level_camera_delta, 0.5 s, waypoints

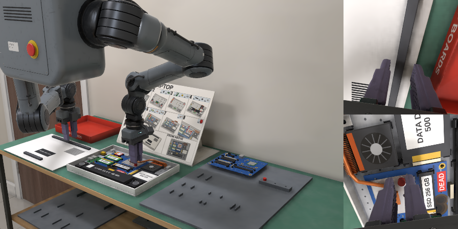R -144 620 1449, 0 100 0, -62 0 -79, 16. L -454 628 1729, 0 100 0, 64 0 77, 31. Base. Camera 671, -1 30 95, 100 2 0

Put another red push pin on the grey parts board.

R499514499500500500500 L500500500 B500500500
